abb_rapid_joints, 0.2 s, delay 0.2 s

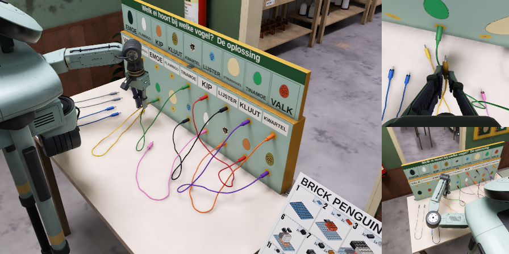R joints -83 100 78 117 -99 -92 -46, 640 175 94, 11 3 -99, 20 -98 -1, 12. Torso joints 606. Base. Camera -58 -990 922, 52 63 -58, 77 -64 0
MoveAbsJ [-83.2,99.7,78.3,116.8,-99.1,-91.7,-46.4], vmax, fine, tool0;
g_MoveTo 11.7;
Set_torso [606.4];
Set_base [0.0,0.0,0.0];

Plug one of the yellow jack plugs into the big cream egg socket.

MoveAbsJ [-72.5,98.7,81.0,114.4,-97.3,-90.0,-44.2], vmax, fine, tool0;
g_MoveTo 0.0;
Set_base [0.2,0.0,0.0];
